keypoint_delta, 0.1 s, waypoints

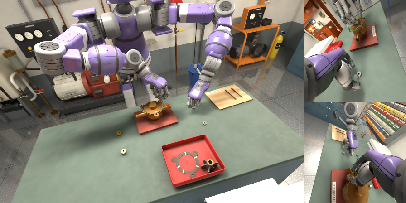R -20 486 585, -1 100 -3, 94 0 -33, 16, tips 15 30 124, 24 61 125, 5 61 125, -10 43 55. L 155 583 603, 0 100 1, 69 0 72, 16, tips 17 -26 106, 17 -69 108, 6 -44 74, -10 -40 66. Base. Camera 607, -8 66 75, 99 12 0

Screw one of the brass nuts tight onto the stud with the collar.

R501507499515501501481501500t500513496i499495498m500493497r500499501 L500500500502499503496499497t500500500i500500500m500500500r500500500 B500500500
